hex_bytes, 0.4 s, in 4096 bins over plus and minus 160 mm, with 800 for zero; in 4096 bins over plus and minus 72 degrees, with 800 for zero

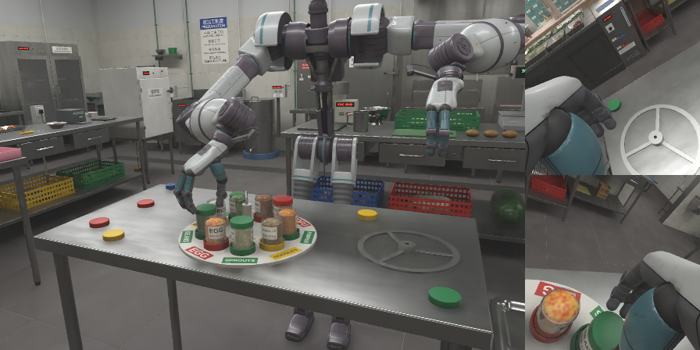R -165 345 1025, 0 100 0, -88 0 -48, 58, tips 21 16 153, 31 94 155, 5 94 155. L 429 197 1000, -1 100 -1, 37 1 93, 75, tips 21 -10 153, 30 -106 155, 6 -106 155. Base. Camera 445, -1 25 97, 100 3 0

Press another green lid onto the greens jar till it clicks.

7057336907FA80275B4DB8017A68017F188680180C87F8018008008008008008005D4800800800800800800800800800800800800
